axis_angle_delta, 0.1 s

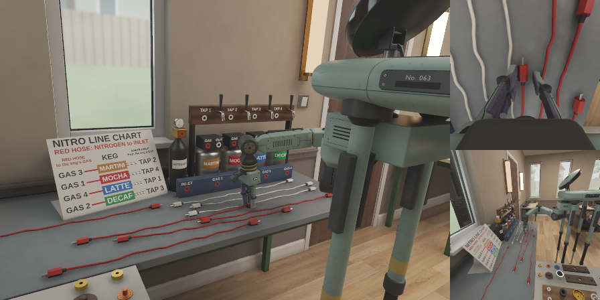R 634 2 767, 1 -13 -99, -100 1 -1, 29. Base. Camera -259 665 1271, 83 -49 -25, -50 -87 5

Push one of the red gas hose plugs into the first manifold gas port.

position: -0.2 -1.1 0.7; rotation: -0.31 0.92 0.22 0.7
base: 0.0 0.0 0.0
